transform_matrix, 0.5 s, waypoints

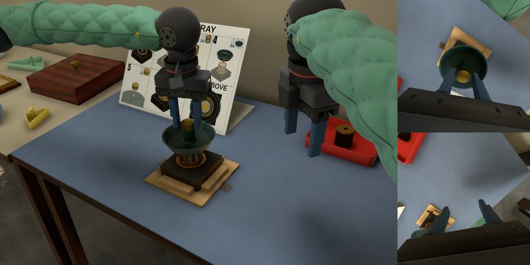R 751 -359 197, 0 0 -100, -54 -84 0, 68. L 730 -97 152, 0 0 -100, -38 93 0, 39. Base. Camera 240 -564 570, 62 55 -55, 63 -78 -7
right matrix: 0.841 -0.541 0.001 0.751 -0.541 -0.841 -0.002 -0.359 0.002 0.002 -1.000 0.197; gripper: 0.068
left matrix: -0.926 -0.378 -0.002 0.730 -0.378 0.926 -0.001 -0.097 0.002 0.000 -1.000 0.152; gripper: 0.039
base: 0.000 0.000 0.000

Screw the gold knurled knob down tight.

right matrix: 0.841 -0.541 -0.001 0.751 -0.541 -0.841 0.000 -0.358 0.000 0.000 -1.000 0.198
left matrix: -0.077 -0.997 0.000 0.731 -0.997 0.077 0.000 -0.097 0.000 0.000 -1.000 0.154
